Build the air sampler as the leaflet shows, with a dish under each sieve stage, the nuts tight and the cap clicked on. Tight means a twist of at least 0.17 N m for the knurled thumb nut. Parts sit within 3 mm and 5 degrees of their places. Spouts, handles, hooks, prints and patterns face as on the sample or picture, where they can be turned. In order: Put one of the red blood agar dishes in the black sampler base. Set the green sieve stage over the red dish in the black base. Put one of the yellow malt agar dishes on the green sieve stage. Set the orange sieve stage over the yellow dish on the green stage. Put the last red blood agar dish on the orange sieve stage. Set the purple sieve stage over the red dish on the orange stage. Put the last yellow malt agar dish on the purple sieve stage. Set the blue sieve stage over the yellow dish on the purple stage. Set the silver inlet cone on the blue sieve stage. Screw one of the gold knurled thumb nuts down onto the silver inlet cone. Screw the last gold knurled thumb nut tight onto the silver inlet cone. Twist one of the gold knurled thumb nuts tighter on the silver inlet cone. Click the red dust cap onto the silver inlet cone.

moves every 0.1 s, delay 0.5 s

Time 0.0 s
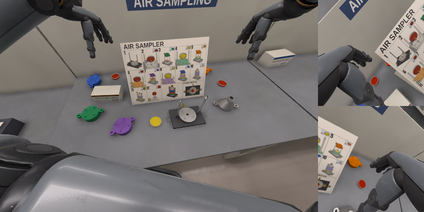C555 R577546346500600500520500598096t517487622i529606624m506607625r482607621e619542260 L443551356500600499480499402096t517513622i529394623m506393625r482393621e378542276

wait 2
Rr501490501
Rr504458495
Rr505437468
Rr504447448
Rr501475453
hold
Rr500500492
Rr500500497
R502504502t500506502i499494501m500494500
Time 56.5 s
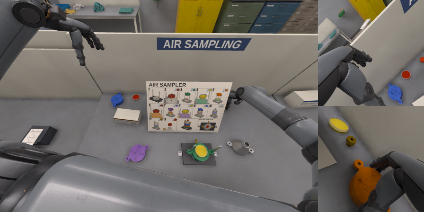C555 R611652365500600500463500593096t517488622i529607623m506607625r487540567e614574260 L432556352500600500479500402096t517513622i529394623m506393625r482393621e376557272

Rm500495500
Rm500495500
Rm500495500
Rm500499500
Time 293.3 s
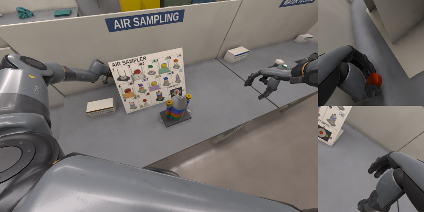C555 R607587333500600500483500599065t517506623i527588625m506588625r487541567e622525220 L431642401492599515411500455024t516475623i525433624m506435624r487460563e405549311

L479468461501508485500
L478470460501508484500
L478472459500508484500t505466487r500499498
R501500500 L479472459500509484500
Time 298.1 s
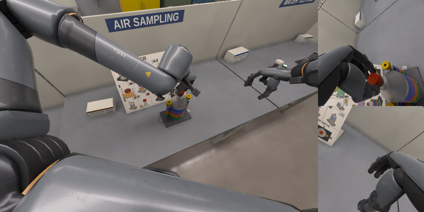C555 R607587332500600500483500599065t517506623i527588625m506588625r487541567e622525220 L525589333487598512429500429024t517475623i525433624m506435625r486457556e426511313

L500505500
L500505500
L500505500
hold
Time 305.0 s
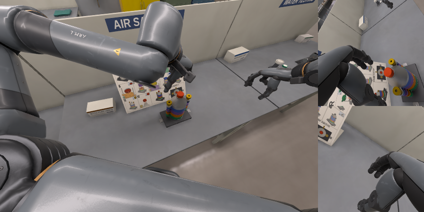C555 R607587332500600500483500599065t517506623i527588625m506588625r487541567e622525220 L515569326488599512429500430085t517504623i528403625m506403624r487460566e411520310

hold
hold
hold
hold
hold
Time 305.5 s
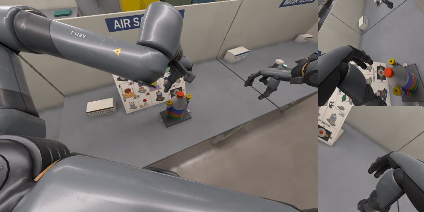C555 R607587332500600500483500599065t517506623i527588625m506588625r487541567e622525220 L515569326488599512429500430085t517504623i528403625m506403624r487460566e411520310

hold
hold
hold
hold
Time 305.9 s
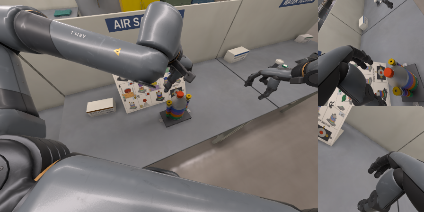C555 R607587332500600500483500599065t517506623i527588625m506588625r487541567e622525220 L515569326488599512429500430085t517504623i528403625m506403624r487460566e411520310

done
